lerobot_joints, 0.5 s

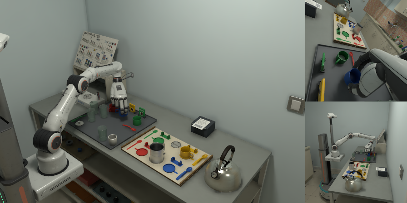R joints -15 49 55 -72 135 91, 672 69 84, 0 1 -100, -61 -80 0, 53, tips 21 28 176, 34 102 178, 9 103 178, -14 58 85, -30 58 76. Torso joints 459. Base. Camera -514 -1250 1113, 66 58 -48, 66 -75 -1
{"j1.pos": -15.4, "j2.pos": 48.6, "j3.pos": 54.7, "j4.pos": -72.4, "j5.pos": 135.2, "j6.pos": 91.4, "grip.pos": 39, "thumb_x.pos": 21.3, "thumb_y.pos": 28.4, "thumb_z.pos": 176.3, "index_x.pos": 33.9, "index_y.pos": 101.7, "index_z.pos": 177.8, "middle_x.pos": 9.2, "middle_y.pos": 103.0, "middle_z.pos": 177.6, "ring_x.pos": -13.7, "ring_y.pos": 57.9, "ring_z.pos": 84.5, "little_x.pos": -30.3, "little_y.pos": 57.6, "little_z.pos": 76.4, "t1.pos": 458.6, "forward.pos": 0.0, "left.pos": 0.0, "turn_left.pos": 0.0}

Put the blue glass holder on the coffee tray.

{"j1.pos": -10.6, "j2.pos": 29.1, "j3.pos": 80.6, "j4.pos": -67.1, "j5.pos": 108.2, "j6.pos": 87.2, "grip.pos": 28, "thumb_x.pos": 22.4, "thumb_y.pos": 46.6, "thumb_z.pos": 172.8, "index_x.pos": 32.7, "index_y.pos": 92.3, "index_z.pos": 175.9, "middle_x.pos": 9.1, "middle_y.pos": 93.3, "middle_z.pos": 174.8, "ring_x.pos": -14.4, "ring_y.pos": 60.6, "ring_z.pos": 79.3, "little_x.pos": -30.7, "little_y.pos": 59.2, "little_z.pos": 71.8, "t1.pos": 458.6, "forward.pos": 0.0, "left.pos": -0.2, "turn_left.pos": 0.0}
